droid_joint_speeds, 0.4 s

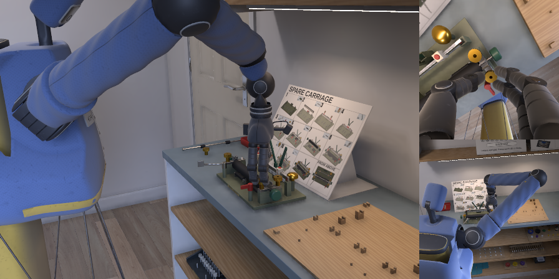R joints 130 44 -128 124 -68 18 -79, 636 -261 94, 0 1 -100, -45 -89 -1, 15, tips 0 -19 176, 15 19 178, -15 18 178. Torso joints 588. Base. Camera 323 -1454 597, 13 94 -30, 99 -15 -5

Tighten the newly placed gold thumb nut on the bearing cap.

[-0.01, 0.01, 0.02, 0.01, -0.02, -0.02, 0.26, 1.00, 0.000, 0.014, -0.004, 0.000, -0.010, -0.004, 0.000, -0.008, -0.004, 0.000, 0.000, 0.000, 0.000]
